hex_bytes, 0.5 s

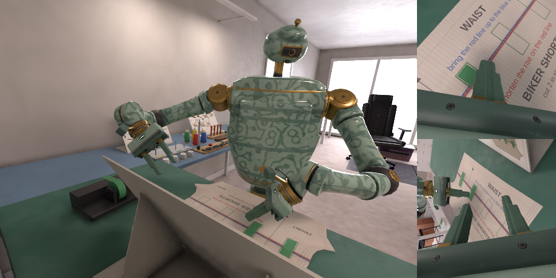R -117 231 562, 64 63 -44, -74 65 -15, 44. L 141 363 522, -68 71 19, 26 0 97, 0. Base. Camera 404, 1 25 97, 100 -5 0

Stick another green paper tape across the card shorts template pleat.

66ABB23FD667A1EA9498B907A4A76B800800800FEE800800800
